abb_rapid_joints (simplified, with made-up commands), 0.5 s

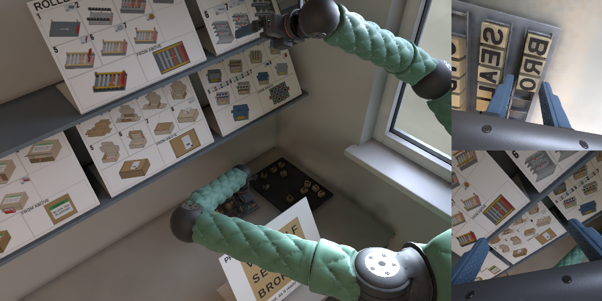R joints 115 -14 -52 80 57 -93 86, 590 440 945, 69 52 -51, 29 -84 -46, 110. L joints 82 58 -110 90 85 -63 -31, 784 468 37, 0 0 -100, -91 -42 0, 36. Torso joints 869. Base. Camera -372 644 1442, 74 -8 -67, -15 -99 -5
T_ROB_R: MoveAbsJ [114.8,-14.3,-52.2,79.9,56.5,-92.5,85.7], v10, fine, tool0;
T_ROB_R: g_MoveTo 110.0;
T_ROB_L: MoveAbsJ [82.0,57.6,-109.9,89.8,84.7,-63.0,-31.0], v10, fine, tool0;
T_ROB_L: g_MoveTo 36.0;
Set_torso [869.3];
Set_base [0.0,0.0,0.0];

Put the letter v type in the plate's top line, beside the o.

T_ROB_R: MoveAbsJ [114.8,-14.2,-52.2,79.9,56.6,-92.5,85.6], v10, fine, tool0;
T_ROB_L: MoveAbsJ [84.8,56.3,-108.9,92.6,85.0,-67.0,-38.5], v150, fine, tool0;
